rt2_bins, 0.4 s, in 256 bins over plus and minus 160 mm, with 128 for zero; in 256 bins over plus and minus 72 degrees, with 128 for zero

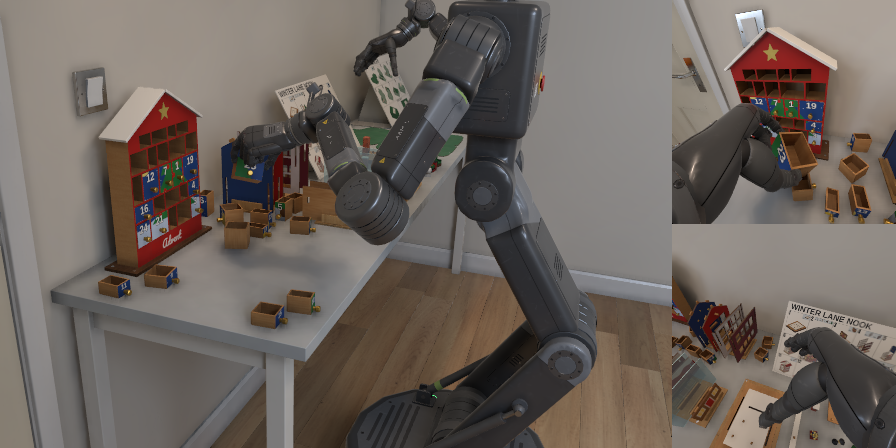R 381 -461 338, 0 50 -86, 100 0 0, 96, tips 15 -12 123, 21 106 124, 4 106 125, -13 107 122, -28 104 102. L 465 168 210, 50 -34 -80, -79 -55 -26, 36, tips 15 -13 125, 14 -81 126, 6 -45 63, -10 -43 56, -22 -42 51. Base. Camera -179 1388 587, 32 -88 -35, -94 -35 3

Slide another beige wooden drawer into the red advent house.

0 128 128 128 128 128 128 0 128 128 128 128 128 128 128 128 128 128 128 128 128 128 128 174 149 150 92 111 181 200 128 128 128 128 128 128 128 128 128 128 128 128 128 128 128 128 128 128
